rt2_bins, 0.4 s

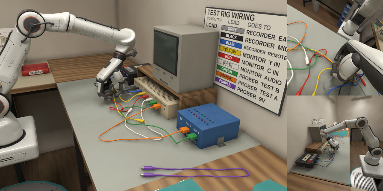R 556 -52 25, 14 -15 -98, -99 1 -15, 2, tips 24 49 155, 26 84 157, 9 61 106, -14 57 94, -31 55 84. Base. Camera 223 -1093 519, 39 83 -40, 90 -43 0

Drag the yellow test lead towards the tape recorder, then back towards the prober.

0 129 125 119 128 128 128 250 128 128 128 128 128 128 128 128 128 128 128 128 128 128 128 128 128 128
